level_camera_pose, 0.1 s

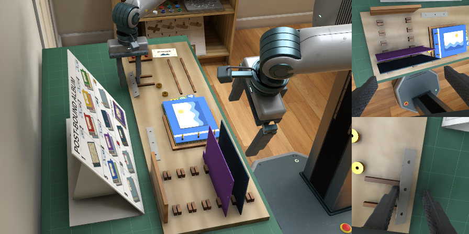R -138 894 1199, 0 100 0, -97 0 -22, 48. L 167 620 686, -8 93 35, -22 -36 91, 128. Base. Camera 924, 2 66 75, 100 -3 0
R466724550500600500403500478048 L542655422492593535478464591128 B500500500

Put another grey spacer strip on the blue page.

hold
